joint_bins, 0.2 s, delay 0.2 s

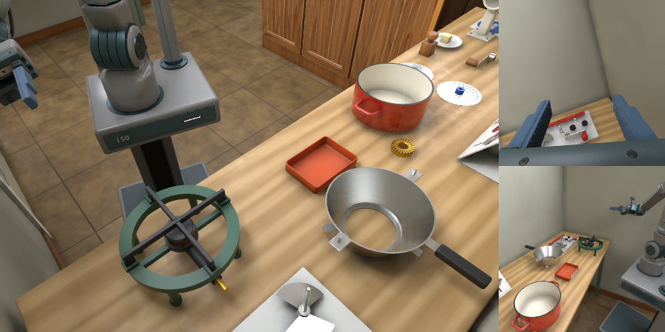R joints 28 -4 -15 135 113 57 55, 497 -171 374, 98 15 -10, 13 -97 -20, 70. Torso joints 508. Camera 970 4 657, -64 24 -73, 39 92 -4

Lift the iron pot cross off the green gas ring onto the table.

121 131 136 130 117 108 129 140 128
